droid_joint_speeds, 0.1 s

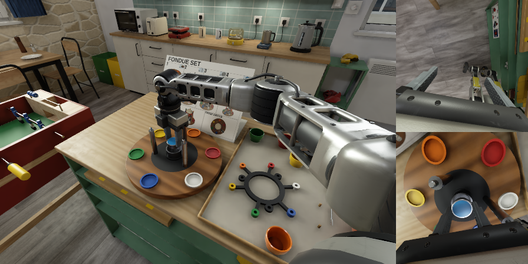R joints 79 33 -83 60 -99 86 105, 570 -259 94, 0 0 -100, -98 -21 0, 45. L joints 117 78 -94 121 -73 106 -135, 330 330 286, 0 0 -100, 0 -100 0, 110. Torso joints 439. Base. Head -34 37. Camera 112 -49 505, 66 -45 -61, -56 -83 0

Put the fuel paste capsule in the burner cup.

[-0.03, 0.00, -0.01, 0.02, -0.01, -0.03, 0.01, 0.68, 0.00, 0.00, 0.00, 0.00, 0.00, 0.00, 0.00, 0.00, 0.000, 0.000, 0.000, 0.00, 0.00, 0.00]
